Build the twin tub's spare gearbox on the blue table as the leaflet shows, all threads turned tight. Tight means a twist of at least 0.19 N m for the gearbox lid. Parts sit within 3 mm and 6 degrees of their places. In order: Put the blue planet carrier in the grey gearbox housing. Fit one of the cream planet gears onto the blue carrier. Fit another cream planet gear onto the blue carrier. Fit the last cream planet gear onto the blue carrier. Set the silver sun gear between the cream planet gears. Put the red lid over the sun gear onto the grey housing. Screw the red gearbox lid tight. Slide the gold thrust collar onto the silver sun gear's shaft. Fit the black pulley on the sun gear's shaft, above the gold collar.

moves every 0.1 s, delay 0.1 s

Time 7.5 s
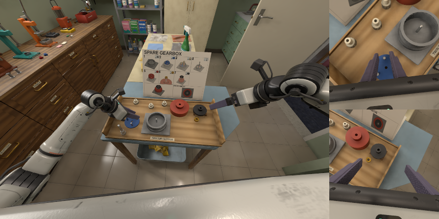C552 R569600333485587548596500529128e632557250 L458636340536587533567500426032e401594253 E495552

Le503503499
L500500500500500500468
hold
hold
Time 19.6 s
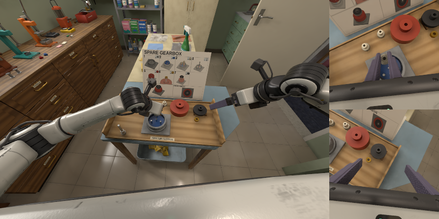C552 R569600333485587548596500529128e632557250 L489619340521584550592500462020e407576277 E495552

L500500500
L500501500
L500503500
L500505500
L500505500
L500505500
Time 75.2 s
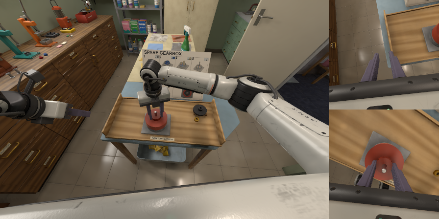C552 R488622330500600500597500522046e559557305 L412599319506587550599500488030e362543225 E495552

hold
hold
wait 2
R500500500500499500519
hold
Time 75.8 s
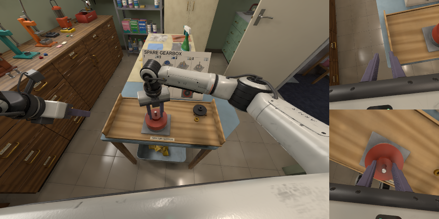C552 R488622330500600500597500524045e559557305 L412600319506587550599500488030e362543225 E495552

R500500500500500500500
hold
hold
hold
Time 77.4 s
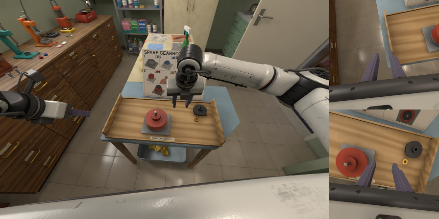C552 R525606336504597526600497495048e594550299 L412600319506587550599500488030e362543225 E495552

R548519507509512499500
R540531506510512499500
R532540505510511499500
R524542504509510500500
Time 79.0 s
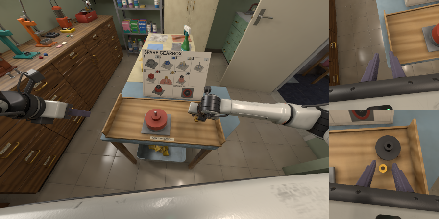C552 R548634339515589544595500468048e608562285 L412599319506587550599500488030e362543225 E495552

hold
R499508500501500499500
R499515500
R499516500
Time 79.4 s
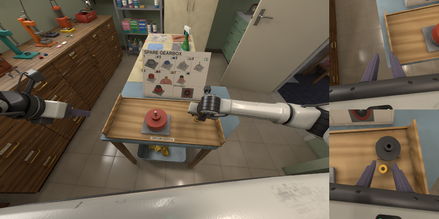C552 R548636340515588545595499468048e607564285 L412599319506587550599500488030e362543225 E495552

R500512500
R500507499
R500503500
hold
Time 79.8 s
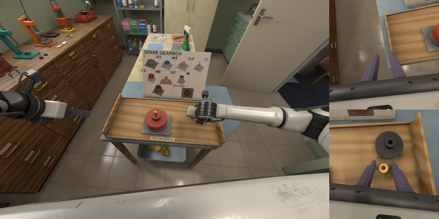C552 R548640340515588545595499468048e607565284 L412599319506587550599500488030e362543225 E495552

R500500500500501500460
R500499500500501500460
R500499500500500500460
R500500500500499500460
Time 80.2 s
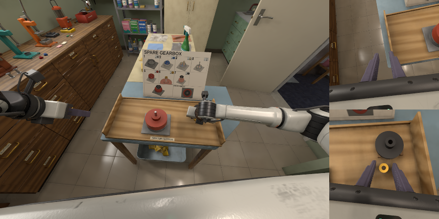C552 R548640340516588545595499468036e607565285 L412600319506587550599500488030e362543225 E495552

R500500500500500500473
hold
R500498500500500500500
R500489500500498500500
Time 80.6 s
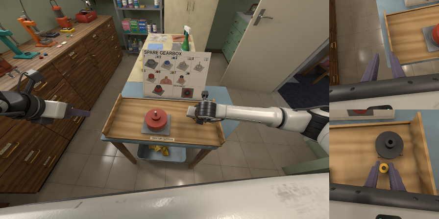C552 R548640340516588545595500468026e607565284 L412600319506587550599500488030e362543225 E495552

R500477501500496500500e507486501
R498465500500491500500e513479499
R495457500500485500500e514477497
R486459499500483500500e509480500
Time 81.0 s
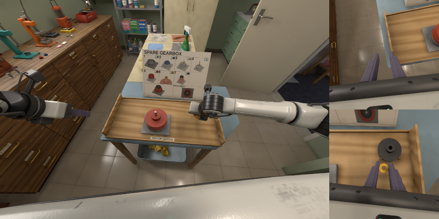C552 R547626340509588547598500481026e612557284 L412600319506587550599500488030e362543225 E495552

R476466498500482500500
R463475497500482500500
R453484495500482500500
R447488494500482500500
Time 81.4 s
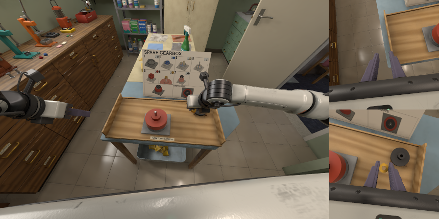C552 R532614338496588548600499509026e608554289 L412599319506587550599500488030e362543225 E495552

R446489494500482500500e473498521
R446489494500482500500e472497520
R447490493500482501500e470496518
R447490493500482501500
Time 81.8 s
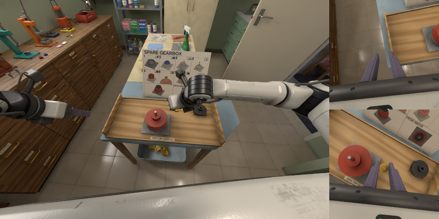C552 R508609335484588545593499536026e594552298 L412599319506587550599500488030e362543225 E495552

R449490493500483500500
R457491494500485500500
R466494495500488501500
R480501497500493501500
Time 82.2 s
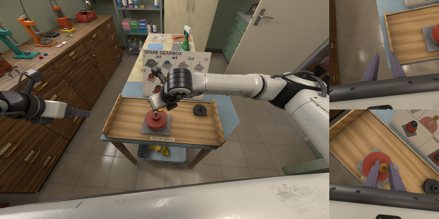C552 R489606333474588539583499556026e582551303 L412599319506587550599500488030e363543225 E495552

R492507499
R498507500500499500500
R500503500
hold
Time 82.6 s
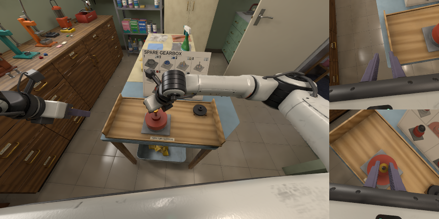C552 R487608332473588539581499558026e580553303 L412599319506587550599500488030e362543225 E495552

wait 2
R500501500
R500502500
R500504499
R500505499
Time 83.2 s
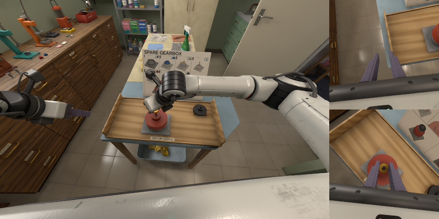C552 R487609332473588539581499558026e580553303 L412599319506587550599500488030e362543225 E495552

R500505500
R500505501
R500505500
R500504500
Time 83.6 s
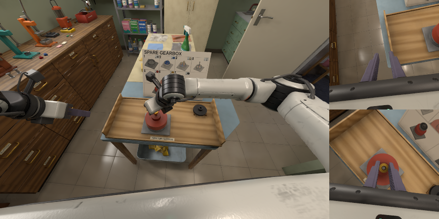C552 R487612332473588539581500558026e580554303 L412599319506587550599500488030e362543225 E495552

R500504500
R501505500
R501506500
R500506500
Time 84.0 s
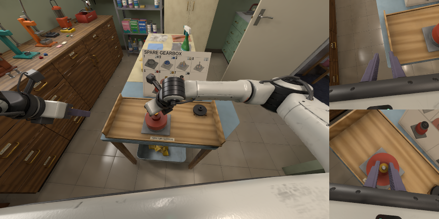C552 R487614332473588539581500558026e580556302 L412599319506587550599500488030e362543225 E495552

R500505500
R500505500
R500505500
R500505500
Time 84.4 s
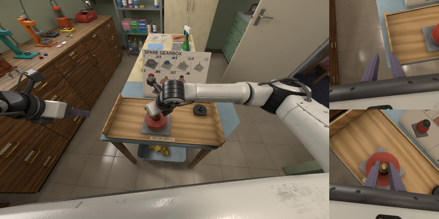C552 R487616332473588539581499558026e580557302 L412599319506587550599500488030e362543225 E495552

R500505500
R500504500
R500502500
R500501500
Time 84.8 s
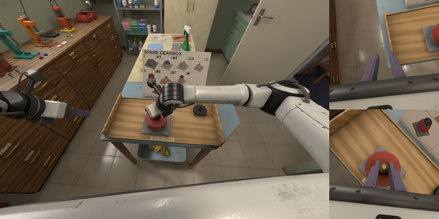C552 R487618332473588539581499558026e580558302 L412599319506587550599500488030e362543225 E495552

hold
hold
R500501500500500500516
hold
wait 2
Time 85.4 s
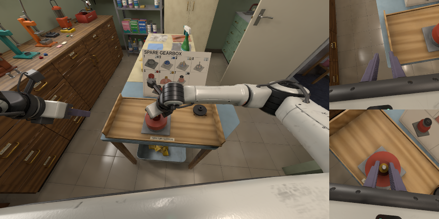C552 R487618332473588539581500558042e580558302 L412599319506587550599500488030e362543225 E495552

R500494500
R500485500
R504477501500501500500
R511473504500503500500e508483502
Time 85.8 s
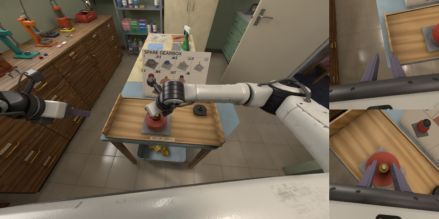C552 R487614332473588539581500558042e581555302 L412599319506587550599500488030e362543225 E495552

R523478508500506500508
R536488513500509500500
R545496516501510500500
R547499516501510501500
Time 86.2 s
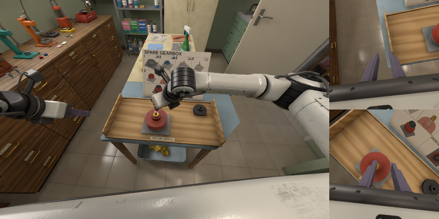C552 R499606337477588542587500549050e592551299 L412600319506587550599500488030e363543225 E495552

R547500516501511501500
R548501516500511500500
R547501516500510500500e528493482
R547501517501510500500
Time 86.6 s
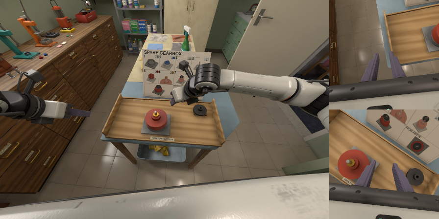C552 R520606344483587546594500535050e606550291 L412599319506587550599500488030e362543225 E495552

R547504516501511499500
R546511515501511500500
R543520515501511500500
R538529513500511500500
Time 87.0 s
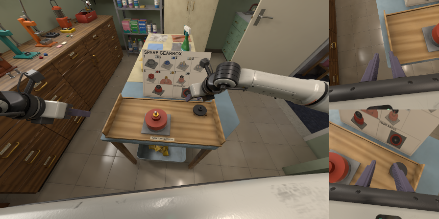C552 R541609351490586549598500519050e615550283 L412600319506587550599500488030e362543225 E495552

R531532510500510500500
R525530508501509500500
R517525506501506500500
R509519503
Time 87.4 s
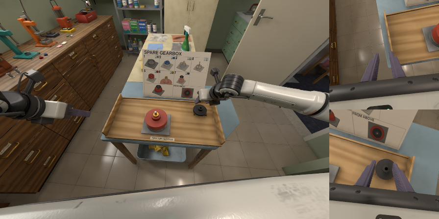C552 R554623355497586550600500505050e617554279 L412600319506587550599500488030e362543225 E495552

R503512501
Re499498502
hold
hold
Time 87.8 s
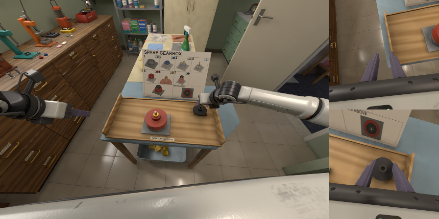C552 R555627355498586551600500504050e617554279 L412599319506587550599500488030e362543225 E495552

hold
R500509500500501500500
R500518501
R499519501
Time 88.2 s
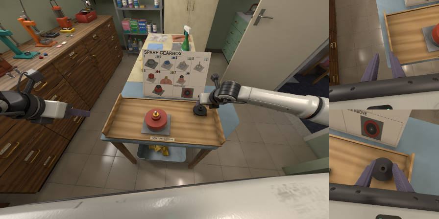C552 R555630355498586551600500503050e616556279 L412599319506587550599500488030e362543225 E495552

R499515500
R500508500
hold
hold
